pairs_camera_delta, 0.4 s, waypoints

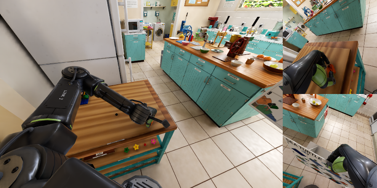R 643 -34 145, -35 53 77, 93 12 34, 0, tips 15 40 124, 19 53 126, 4 54 125, -13 52 122, -27 52 109. L 56 164 557, 1 75 66, -45 60 -67, 15, tips 17 -26 107, 17 -68 108, 6 -44 74, -10 -40 66, -22 -39 60. Base. Head 24 41. Camera 1361, 0 -75 -66

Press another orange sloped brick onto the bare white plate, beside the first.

R: position x=+0 y=+0 z=-1 rotation rx=-0.1 ry=+0.0 rz=+0.0 grip=+1 thumb thumb_x=+5 thumb_y=+20 thumb_z=-8 index index_x=+0 index_y=-15 index_z=-6 middle middle_x=+0 middle_y=-3 middle_z=-1 ring ring_x=+0 ring_y=-2 ring_z=-1 | L: position x=+0 y=+2 z=+0 grip=+1 thumb thumb_x=+0 thumb_y=+0 thumb_z=+0 index index_x=+1 index_y=-1 index_z=+0 middle middle_x=-1 middle_y=+0 middle_z=+0 ring ring_x=+0 ring_y=+0 ring_z=-1 little little_x=+0 little_y=+0 little_z=+0 | base forward=+0 left=+0 turn_left=+0.0
